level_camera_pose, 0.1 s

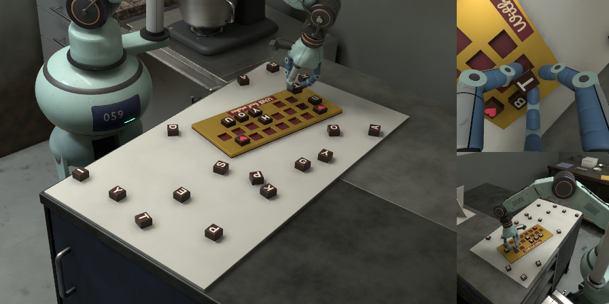R 208 969 1760, -20 95 24, 49 -11 86, 26, tips 0 -23 146, 15 8 145, -20 12 146. Base. Camera 1962, 2 56 83, 100 -3 0
R552742690480595524549489586026t500500500i500500500m500500500 B500500500

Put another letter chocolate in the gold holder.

R550745690477594524542487590011t500503499m503495498
